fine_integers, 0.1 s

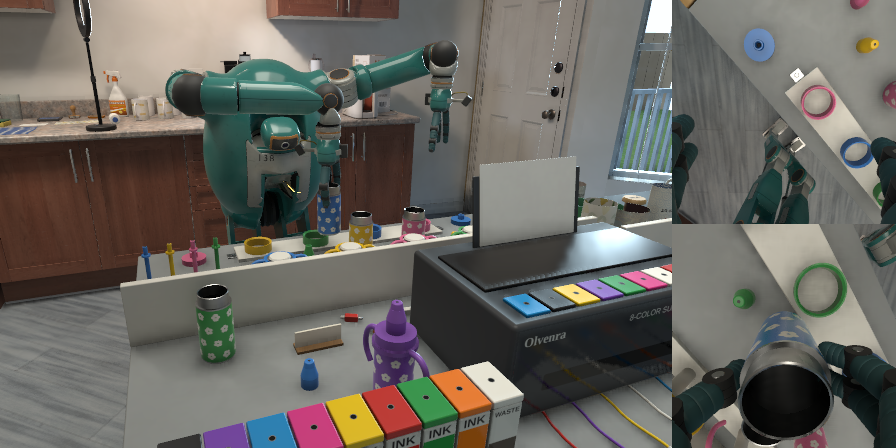R 450 32 153, 0 1 -100, -84 54 0, 49, tips 0 -33 145, 12 32 147, -12 33 146. L 362 397 250, 0 0 -100, 71 -70 0, 126, tips 0 75 145, 12 -74 147, -12 -74 147. Base. Camera 1478 -375 491, -87 36 -35, 38 92 0
44989,3185,15275,-15035,27540,61,4876,0,-3338,14496,1151,3221,14654,-1152,3275,14636,36197,39740,24998,28973,12113,-11,12610,0,7514,14544,1152,-7408,14653,-1152,-7408,14653,0,0,0

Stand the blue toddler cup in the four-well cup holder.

43283,8002,14891,-15031,27510,105,3418,0,-648,13642,1152,1029,14056,-1152,1092,14044,36191,39738,24991,28964,12109,-14,12610,0,7515,14544,1152,-7409,14653,-1151,-7409,14653,0,0,0
